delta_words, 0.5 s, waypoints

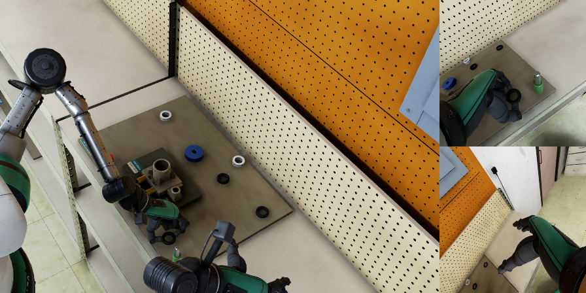R 136 827 472, 29 56 78, 82 28 -51, 96, tips 15 -12 123, 21 106 124, 4 106 125, -13 107 122, -28 104 102. L -32 1225 763, 12 96 -26, -90 0 -43, 19, tips 17 -22 107, 17 -69 108, 6 -44 66, -10 -41 60, -21 -40 54. Base. Camera 1261, 6 74 67, 100 -8 0

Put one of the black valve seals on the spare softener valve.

R right 0 L left 11 up 54 away 52 tipnear 1 ccw 4 close 15t500497499i500504499m500500500r500500500l500500500 B500500500
